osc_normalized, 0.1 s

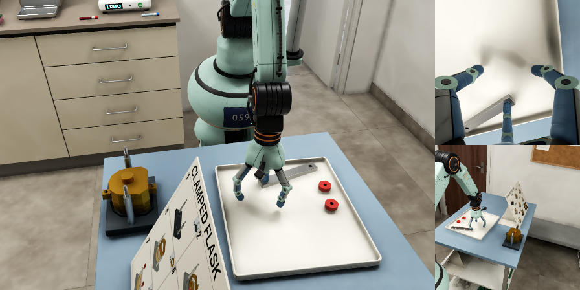R 486 -74 31, 6 -3 -100, -83 -56 -3, 94, tips 0 -54 146, 47 27 147, -49 28 147. Base. Camera 1155 -324 693, -79 17 -59, 21 98 -1

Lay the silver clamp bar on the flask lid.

[0.045, -0.024, 0.000, 0.000, 0.000, 0.000, -0.27, 0.000, 0.000, 0.000, 0.000, 0.000, 0.000, 0.006, 0.001, -0.003, 0.000, 0.000, 0.000]
